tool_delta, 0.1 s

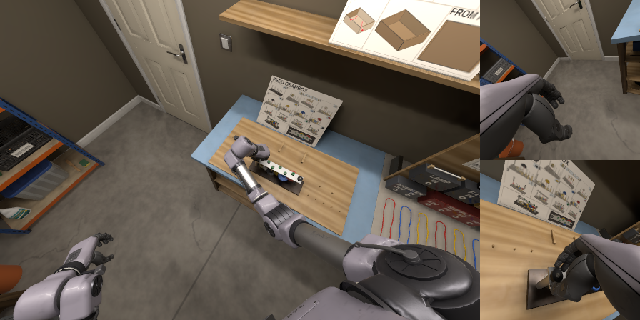R 97 747 418, 0 100 0, 89 0 46, 28, tips 12 24 124, 22 67 125, 5 67 124, -11 41 60, -27 38 55. L -477 665 -10, 0 100 0, 49 0 -87, 44, tips 15 -18 124, 23 -76 126, 5 -76 125, -13 -76 122, -34 -77 109. Base. Head -29 62. Camera 871, 0 88 47, 100 0 0

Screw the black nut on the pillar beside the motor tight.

R501498501500500501492t503504500i500495500m500497501r500499505l501500505 L500500500500500500501t500501500i500500500r500500500l500500500 E500499
